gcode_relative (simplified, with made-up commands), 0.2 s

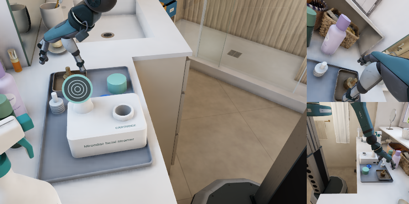R 690 -203 946, 6 -2 -100, 94 -33 7, 96, tips 15 -12 123, 24 106 124, 7 107 125. Base. Camera 498 416 1344, -8 -75 -66, -100 7 4

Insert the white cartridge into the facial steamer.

G91 G1 X1.2 Y6.0 Z0.9 A1.1 B-0.3 C-1.0 S82.8
M100 (thumb) 0.1 16.2 1.1
M100 (index) -0.1 -12.9 1.0
M100 (middle) -0.1 -12.0 0.2
